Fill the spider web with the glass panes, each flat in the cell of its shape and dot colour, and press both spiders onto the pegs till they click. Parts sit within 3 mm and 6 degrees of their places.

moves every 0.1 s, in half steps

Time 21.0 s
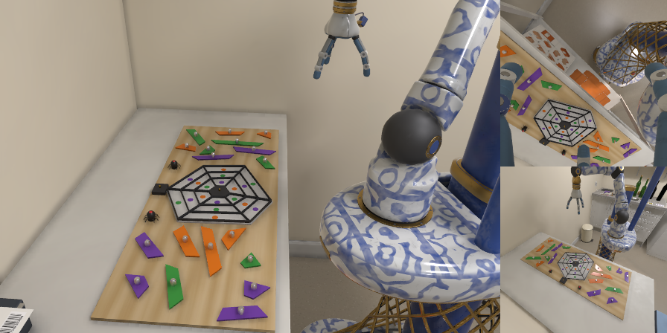C531 R566586527499600500518501402142t500418647i571541647m429541647e621523467

hold
R500498500
R500490500503502500500
R502478499507504502500
R503466498510506503500e496484468
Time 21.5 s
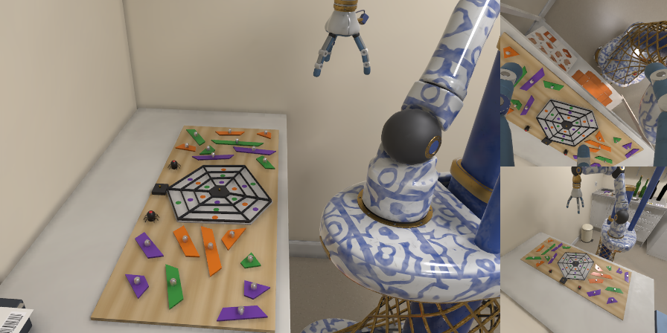C531 R566584528499600503516503401142t500418647i571541647m429541647e621522465

R500454497514508502500e491476457
R498444497517512503500e487472448
R495438494520512503500e481470440
R490434490521512502500e471468434
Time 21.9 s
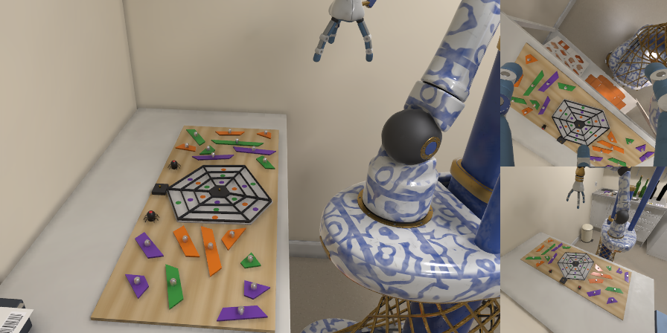C531 R566572527497599516508516402142t500418647i571541647m429541647e618517454

R482436489522514499500e457466432
R473446490520514497500e445468436
R462458493519512496500e433472443
R456474498515512494500e421476454
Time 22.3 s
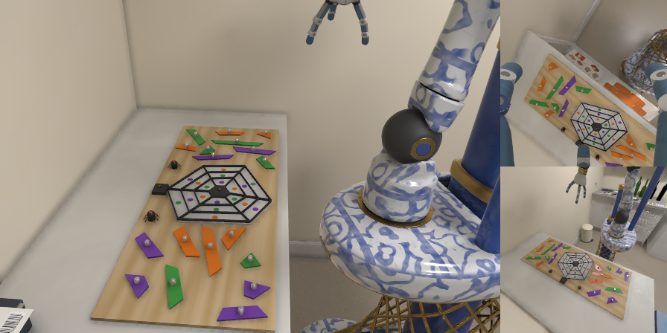C531 R560559525501595532499532405142t500418647i571541647m429541647e606510440

R448494503511512492500e412480468
R444518511507512492500e408486486
R445542520502512493500e409494505
R453562527496510495500
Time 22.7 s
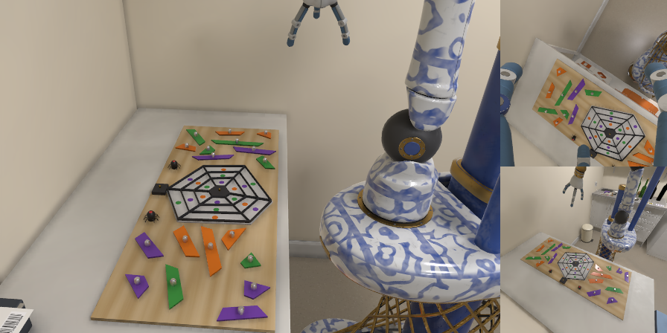C531 R548563528510593536493537407142t500418647i571541647m429541647e586507437

R459580532492510496500e422508540
R465594533487512499500e433514554
R475604533482514503500e447518566
R484604529482514506500e464520569
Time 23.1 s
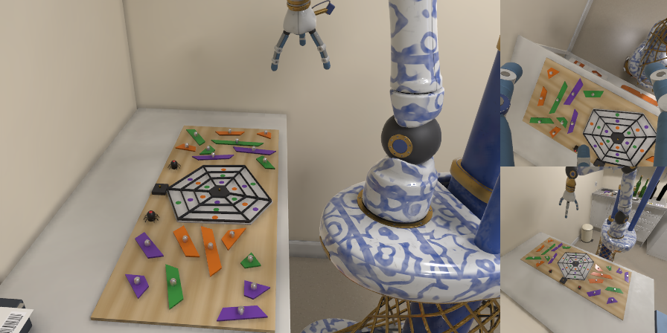C531 R541583535514596525484528405142t500418647i571541647m429541647e571509449

R491602524482514509500e479522570
R494596519481514511500e491524569
R496586515483514515500e500524564
R498574511485512513500e509522556
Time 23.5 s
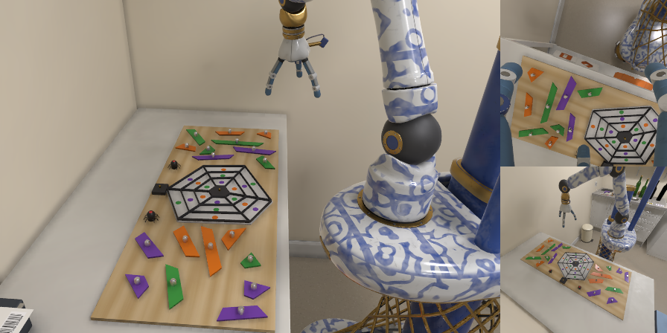C531 R539605539509599510472512405142t500418647i571541647m429541647e568515464

R500560507487510512500e513520548
R499548506488510511500e513518538
R500534503492508509500e510514527
R498520501495506506500e509508516
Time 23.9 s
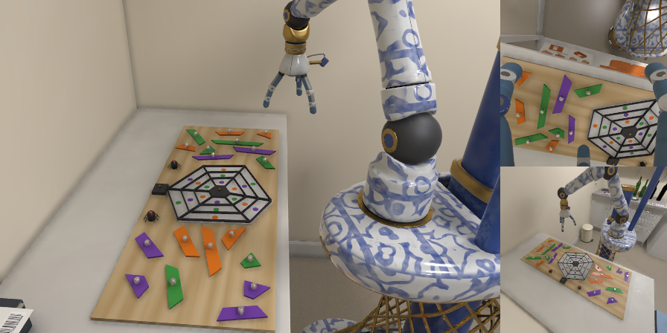C531 R538616540502600501465501406142t500418647i571541647m429541647e570519473

R500508500
hold
R500500500
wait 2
R498502501t500505500i495497500m505497500
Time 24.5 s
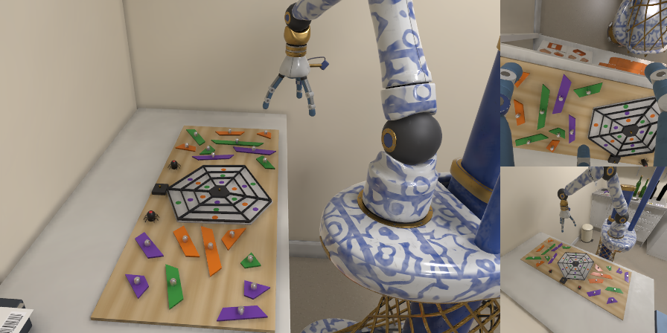C531 R538617540500600500463500407142t500418647i571541647m429541647e571520474

R496504501500502500500t500511500i491495500m509495500
R491512504500506500500t500512500i490494500m510494500
R485518506500508500500t500510500i491495500m509495500
R482524509500510500500t500507500i491495500m509495500
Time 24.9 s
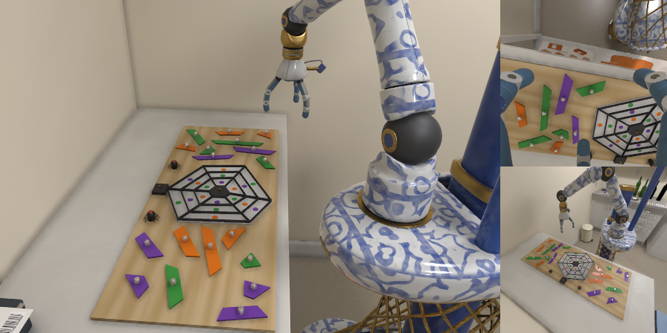C531 R536621541500600500459500409120t500432647i559534647m441534647e569521476

R482526509500512500500t500505500i491495500m509495500
R480526510501512502500t500505500i491495500m509495500
R479526508501512502500t500506500i491495500m509495500
R479526508500512500500t500507500i491495500m509495500
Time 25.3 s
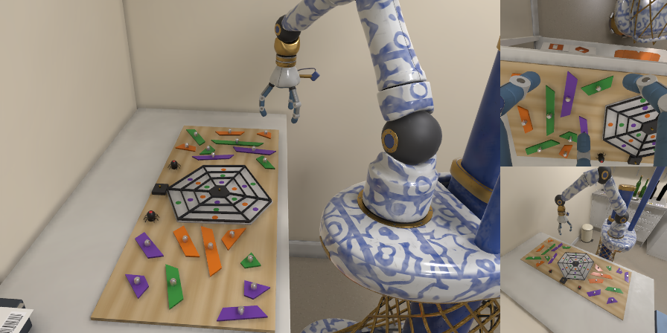C531 R531627543500600500451500413099t500439647i548528647m452528647e566524480

R479528508500512500500t500508500i491494500m509494500
R478528511500512500500t500508500i490494500m510494500
R480526510502512499500t500508500i490494500m510494500
R479526508503512500500t500508500i489494500m511494500
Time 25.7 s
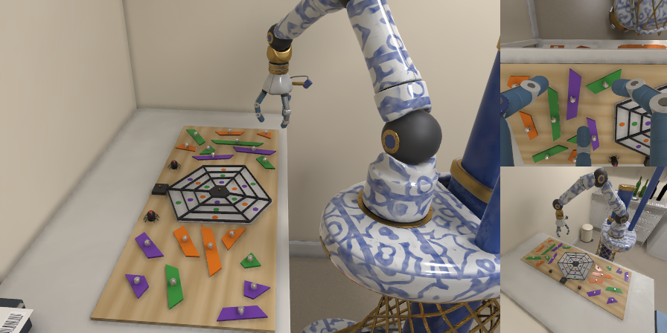C531 R526633545500600500443500418075t500449647i537521647m463521647e561529484

R479526508501512502500t500508500i489494500m511494500
R480526510500512500500t500511500i489494500m511494500
R478526511500512500500t500512499i489494499m511494499
R479528508500512500500t500512499i495497499m505497499
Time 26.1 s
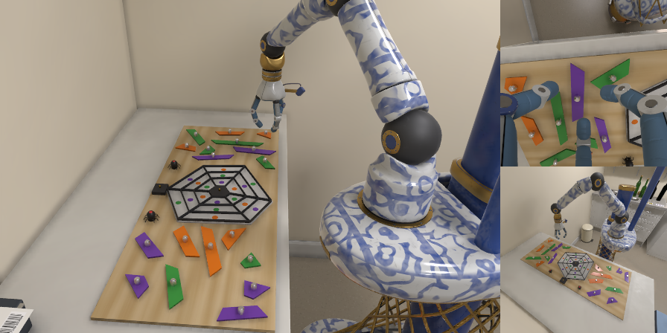C531 R522639547500600500435500424048t500462647i525514647m475514647e557533487

R480528510500512500500t500513500i495497500m505497500
R480526510501512502500t500512500
R480526510501512502500t500503499i493496498m507496498
R480526510502512499500t500516493i477487488m523487488
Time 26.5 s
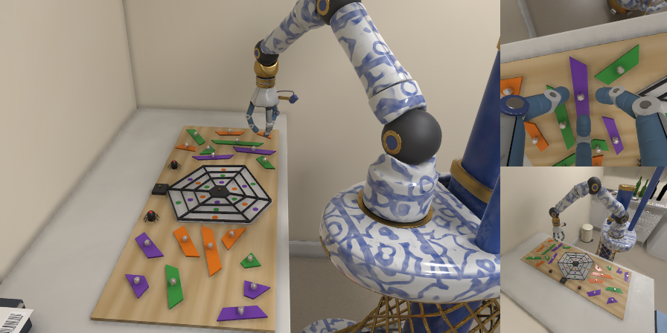C531 R517645550500600500429500430032t500473646i519511646m481511646e554539490

R479526508502510499500t500503500i496498499m504498499
R479526508500510500500t500514495i486492492m514492492
R480526510500512500500t500495504i513507506m487507506
R482524509501512502500
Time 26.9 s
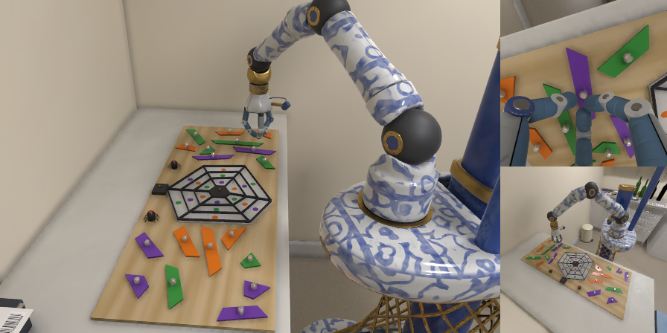C531 R513651552500600500423500436015t500481644i512507643m488507643e549545492

R482522506501510502500
R491514504500506500500t500497501
R495506504
hold
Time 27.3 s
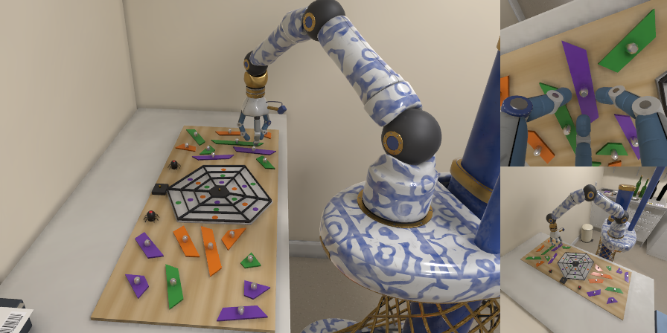C531 R511653552500600500420500439033t500476647i521512647m479512647e547548494

hold
R497512500t500503500i497499500m503499500
R497524500t500505500i495498500m505498500
R497530500t500505500
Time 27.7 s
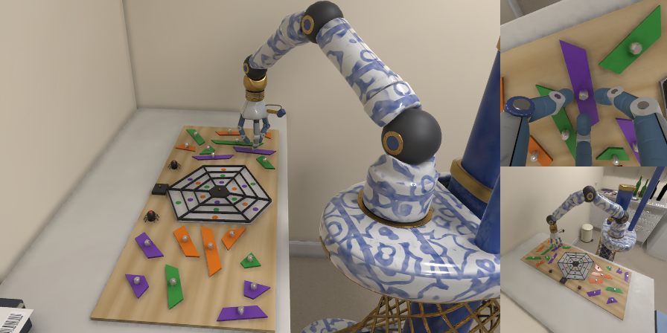C531 R510657552500600500421500439026t500479647i518511647m482511647e547550494

R497528500t500505500i495497500m505497500
R500522500t500505500i496497500m505497500
R500512500t500505500i496497500
Rt500505500i495497500m505497500
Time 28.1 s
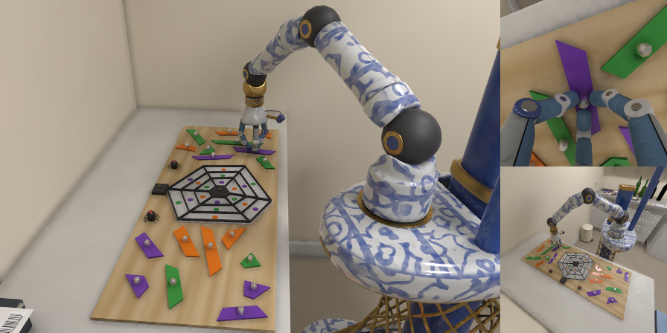C531 R510661552500600500421500439015t500485647i514508647m487508647e546552496

Rt500505500i495497500m505497500
Rt500505500i495497500m505497500
Rt500501500i499499500m503498500
Rt500503498i495497497m505497497
R500492500t500507496i491494494m509495494
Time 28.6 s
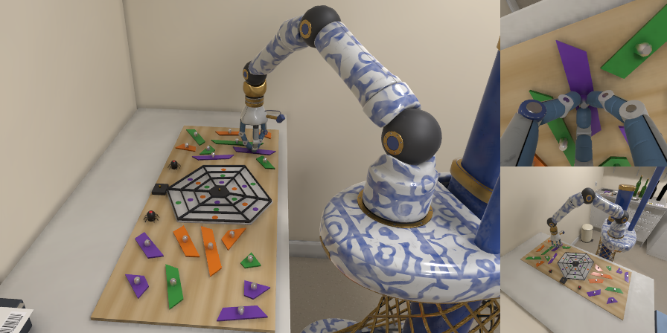C531 R510661552500600500421500439010t500487647i511507648m489506648e546552495

R499478498t500510495i488493492m512493492
R495464494500496500500m511494493
R484458485500490500500m510494494
R461462464500474500500i489494494
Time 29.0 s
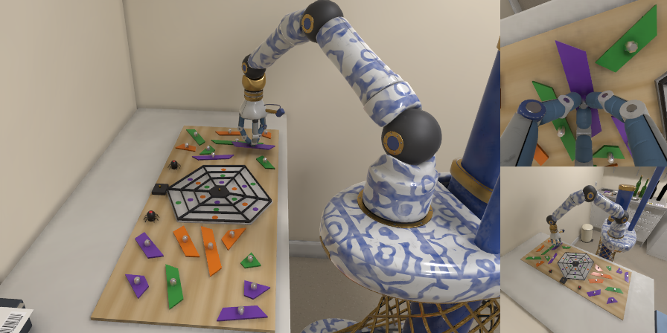C531 R508654551500600500423500436007t500488647i510506646m490506646e546548493

R440472442500458500500
R423486425500448500500
R414496417500442500500
R410500415500438500500
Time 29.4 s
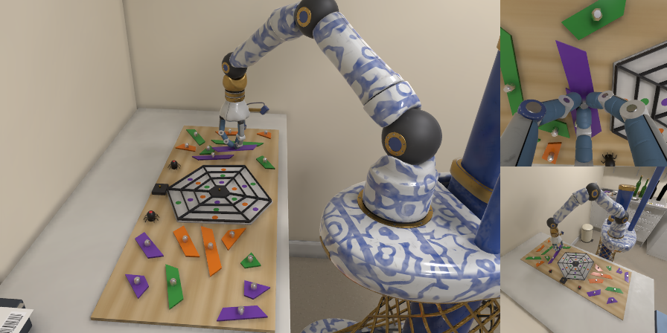C531 R492651535500600500452500412007t500488647i510506646m490506646e541544486

R411502416500440500500
R411504416498440501500
R414506417498440501500
R420508422500444500500
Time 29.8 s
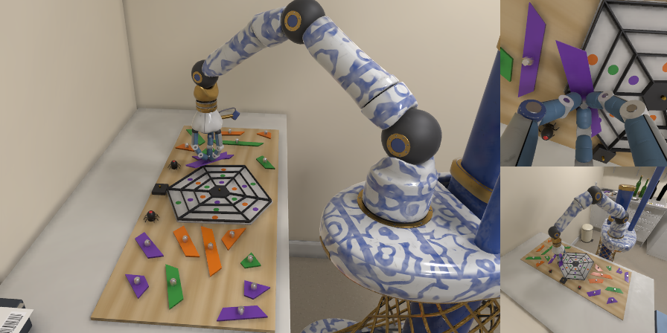C531 R473652517500600500496500400007t500488647i510506646m490506646e532547481

R429508433500452500500
R454508454498470501500
R477504479500486503500
R492500493501494502500
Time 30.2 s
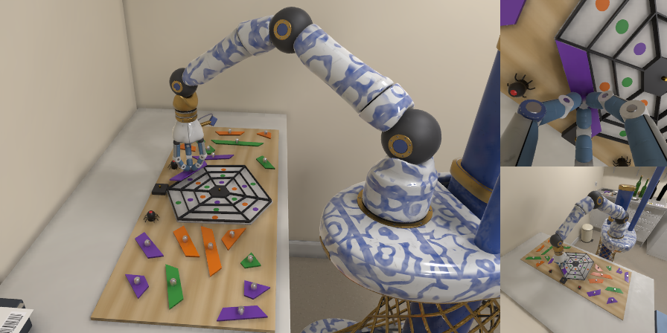C531 R462653507500600500521500402007t500488647i510506646m490506646e527550478

R498500497500498500500
hold
hold
R500508500
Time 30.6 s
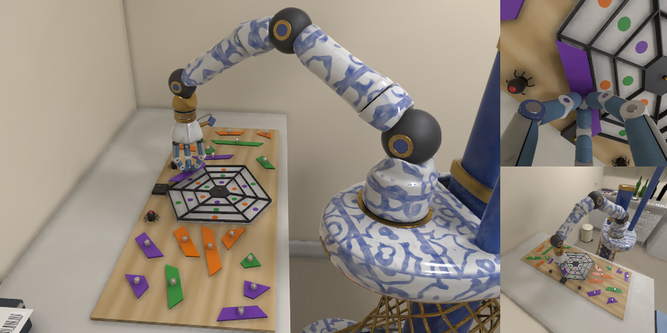C531 R462653506500600500522500403007t500488647i510506646m490506646e527551477

R500520500
R500524500
R502522499
R502518499
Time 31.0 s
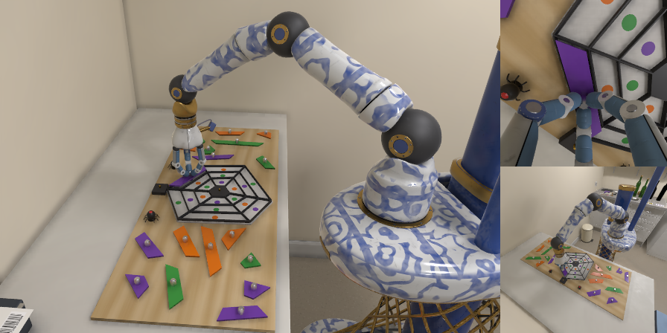C531 R462658506500600500522500402007t500488647i510506646m490506646e525553478

R500512500
R500506500t500509495i490493494m510493494
hold
hold
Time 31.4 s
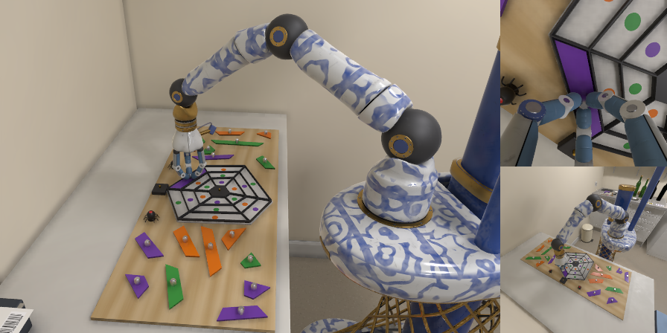C531 R462660506500600500522500402007t500488646i510506646m490506646e525554478

R500502500t500507497i492495496m507495496
Rt500502499i497498499m503498499
Rt500499500i501500500m499500500
Rt500499500i501501500m499501500
R500500500t500498500i502501500m498501500
R500496500t500498500i502501500m498501500
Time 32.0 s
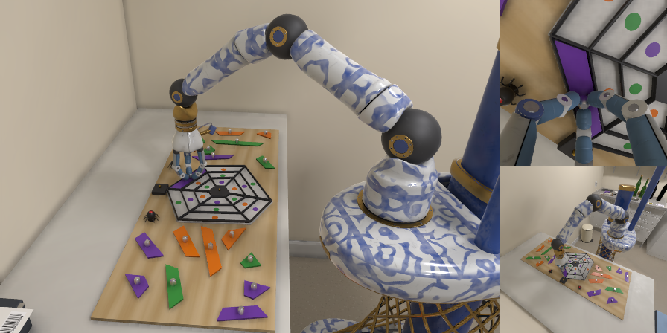C531 R462660506500600500522500402012t500486647i513507647m488507647e525554478

R500488500t500494500i505503500m494503500
R502482499t500490500i508505500m491505500
R498472491
R494464475i505503500
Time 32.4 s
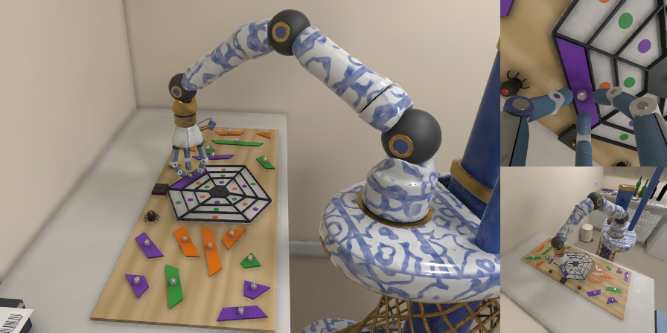C531 R461655505500600500522500402030t500477647i519511647m481511647e526552477

R486466441
R480474408
R473486386
R471496372
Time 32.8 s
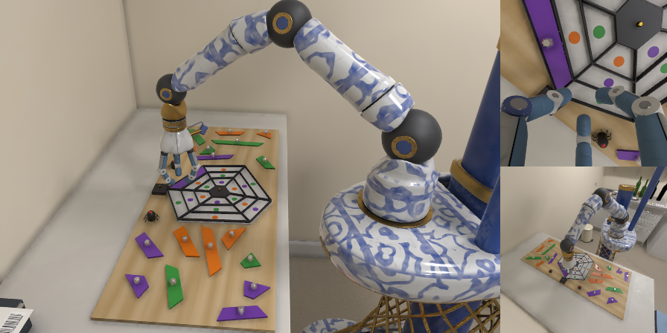C531 R457651483500600500522500402032t500476647i521512647m479512647e524545468

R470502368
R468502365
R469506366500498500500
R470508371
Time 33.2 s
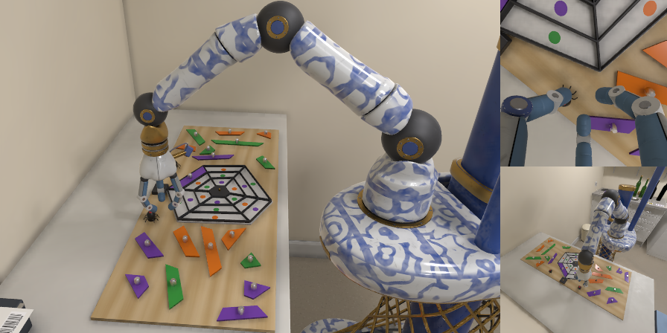C531 R450652454500600501523501403032t500476647i521512647m479512647e519544454

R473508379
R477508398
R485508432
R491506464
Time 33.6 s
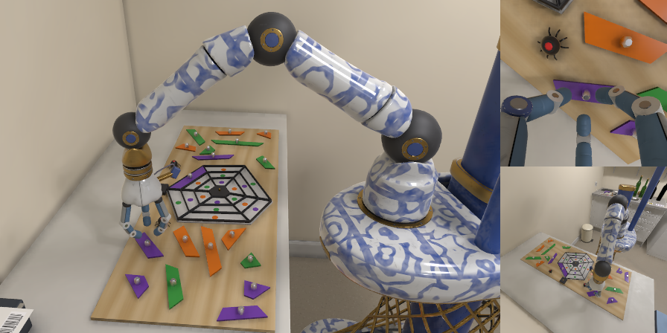C531 R445654435500600501523501403032t500476647i521512647m479512647e514547443

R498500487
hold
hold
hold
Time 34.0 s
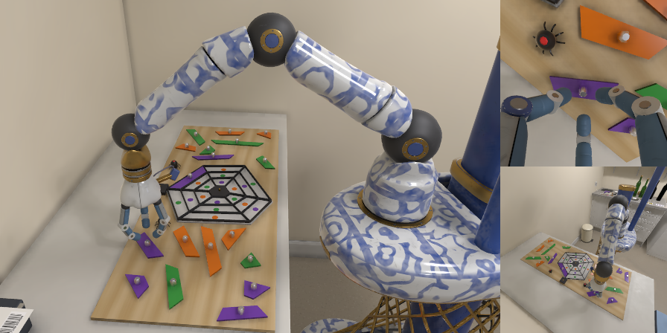C531 R445653434500600500523500403032t500476647i521512647m479512647e514547442

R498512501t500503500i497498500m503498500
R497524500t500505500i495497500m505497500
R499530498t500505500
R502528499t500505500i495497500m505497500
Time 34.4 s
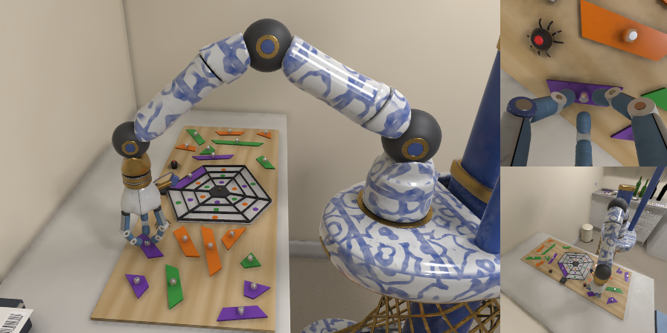C531 R445659434500600500523500403023t500480647i517510647m483510647e512550442

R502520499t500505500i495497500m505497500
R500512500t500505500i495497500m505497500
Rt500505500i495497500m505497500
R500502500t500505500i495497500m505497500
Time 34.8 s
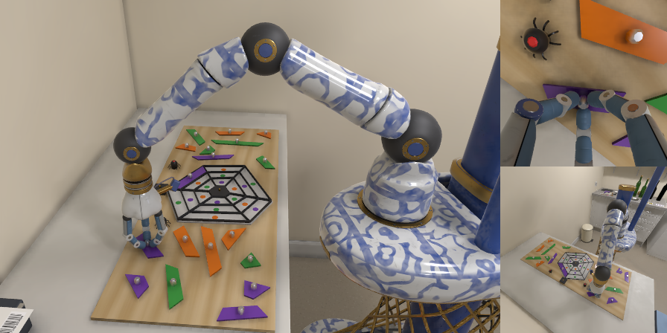C531 R445661434500600500523500403011t500486647i512507647m489507647e511551442

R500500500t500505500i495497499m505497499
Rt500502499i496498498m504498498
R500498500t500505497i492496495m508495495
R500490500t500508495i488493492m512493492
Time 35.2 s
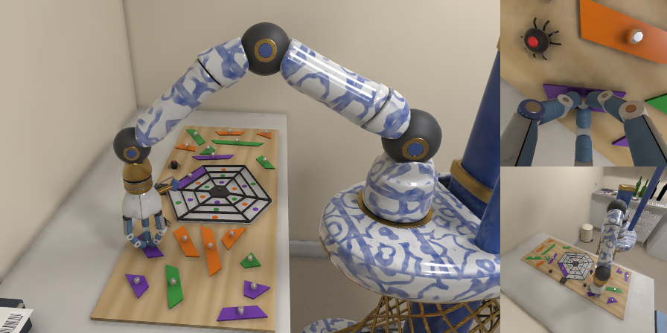C531 R445661434500600500523500403008t500487647i510506647m490506647e511551442

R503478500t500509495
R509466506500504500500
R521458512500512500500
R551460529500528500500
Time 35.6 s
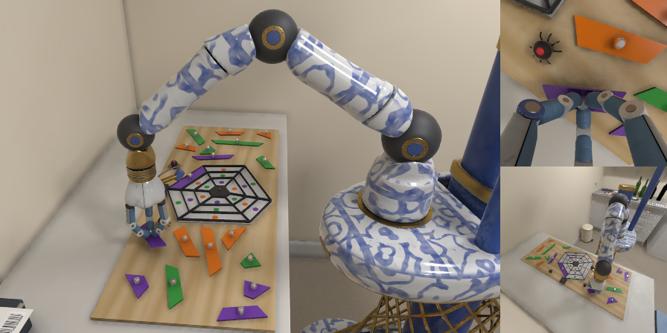C531 R449653435499600500516500401007t500488646i510505646m490506647e514546442

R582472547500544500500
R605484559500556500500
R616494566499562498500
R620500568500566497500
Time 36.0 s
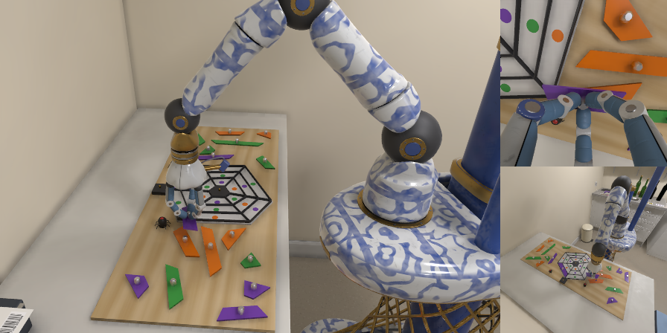C531 R472650449499600500474500404007t500488646i510505646m490506647e527531446

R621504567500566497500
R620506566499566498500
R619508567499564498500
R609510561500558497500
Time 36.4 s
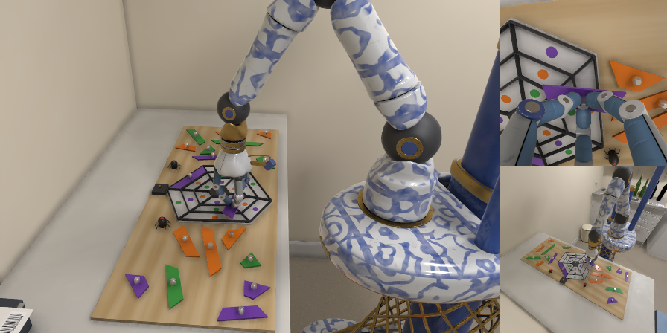C531 R498652463499600500431499427007t500488646i510505646m490506647e540522449

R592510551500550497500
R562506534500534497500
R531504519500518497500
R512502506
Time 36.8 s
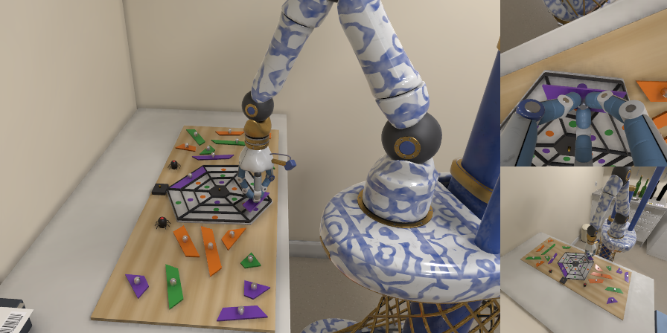C531 R509654470500600500417500444007t500488646i510505646m490506647e545520452

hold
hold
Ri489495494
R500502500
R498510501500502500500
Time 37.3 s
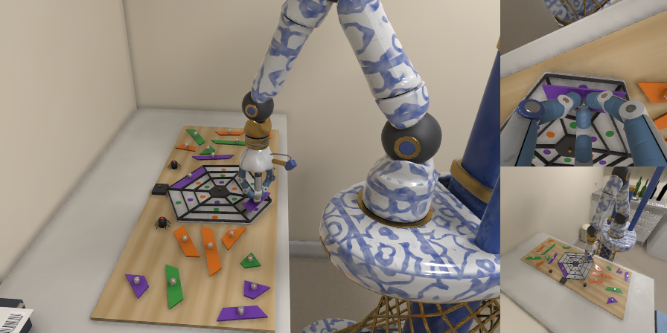C531 R510654470500600500417500444007t500488646i510506646m490506647e544520452

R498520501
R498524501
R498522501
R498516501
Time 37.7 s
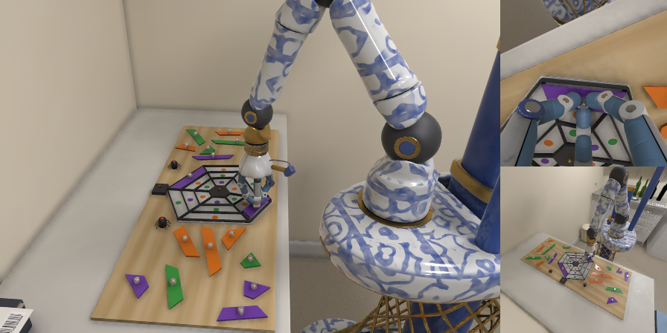C531 R509659470501600500416500445007t500488646i510506646m490506647e541523454

R500512500
hold
R500502500
hold
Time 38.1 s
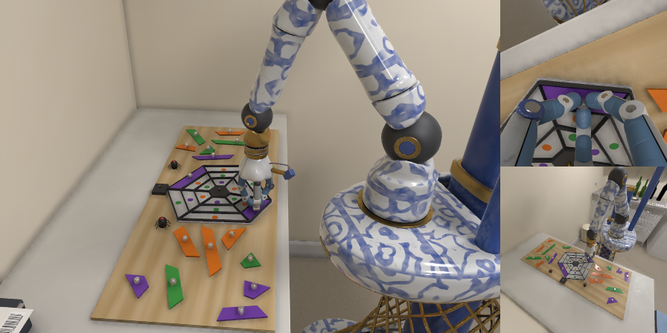C531 R509660470500600500416500445009t500487646i511506647m489506647e539524454

hold
Rt500506497i492496496m508495495
R500502500t500502499i497499499m503498499
Rt500499500i501500500m499500500
Rt500499500i501501500m499501500
R500500500t500498500i502501500m498501500
R500496500t500498500i502501500m498501500
R500488500t500494500i505503500m495503500
R502480499t500490500i509505500m491505500
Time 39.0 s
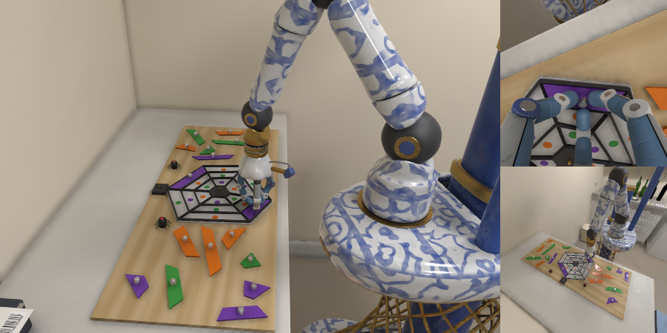C531 R509659470500600500416500445018t500482646i514508647m486508647e540523454

R500472490t500492500i508505500
R498464477
R494466445
R491476410500502500500
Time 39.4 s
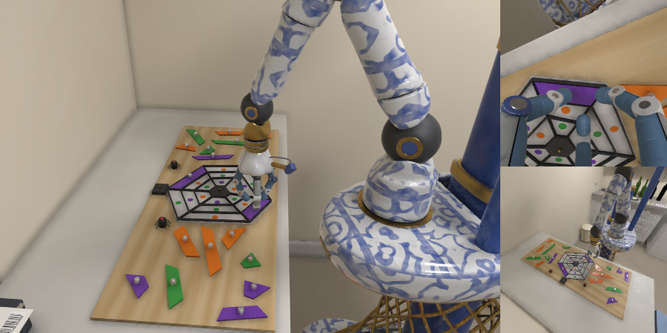C531 R508652461500600500416500445032t500476646i521512647m479512647e545518448

R487488388
R486496376
R487500371500502500500
R486500369
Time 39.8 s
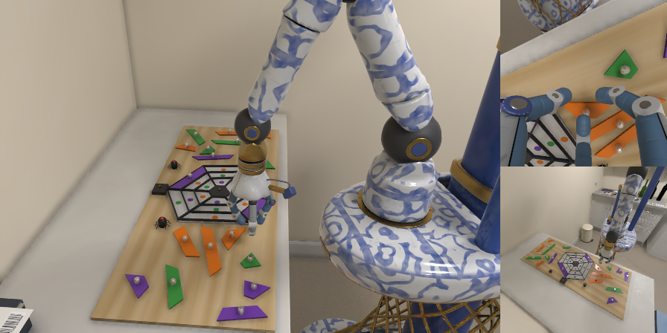C531 R505651433500600501415501447033t500476646i521512647m479512647e545517433

R487502371
R487504371498502501500e492510432
R486506369e491514430
R486508373e490518433
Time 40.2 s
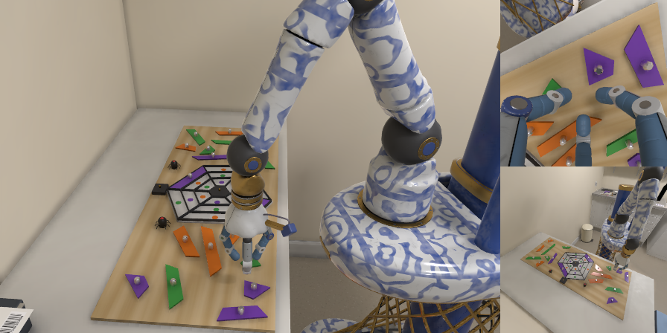C531 R502652405500600501415500447033t500476646i521512647m479512647e543519418

R486508383
R488508399
R493508433498502501500
R498506467
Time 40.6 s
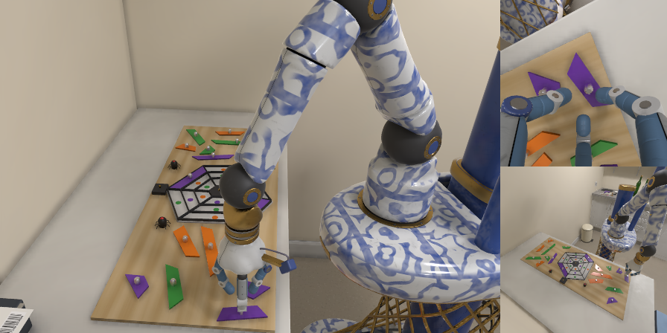C531 R501654386500600501414500448033t500476646i521512647m479512647e542523406

R499502488
hold
hold
hold
